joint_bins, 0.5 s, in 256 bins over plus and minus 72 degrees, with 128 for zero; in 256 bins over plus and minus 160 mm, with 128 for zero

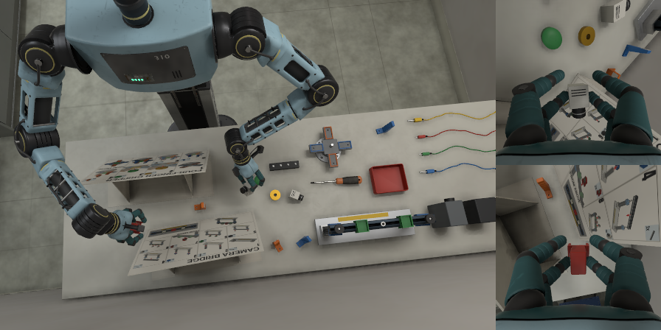R joints 32 33 -40 98 52 -93 54, 476 -151 253, 4 20 -98, 97 -25 -1, 31, tips 18 -24 131, 19 24 131, -19 17 130, -19 -17 130. L joints 20 54 -80 117 -1 -75 -59, 347 233 124, 46 21 -86, 65 58 49, 38, tips 18 27 131, 19 -27 131, -19 -21 131, -19 20 130. Torso joints 929. Base. Camera 564 184 1315, -23 3 -97, 10 99 1

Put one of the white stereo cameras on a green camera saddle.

130 127 127 130 131 126 119 71 128 128 128 128 128 128 128 128 128 128 128 128 111 132 152 135 125 137 211 88 128 128 128 128 128 128 128 128 128 128 128 128 129 128 128 128
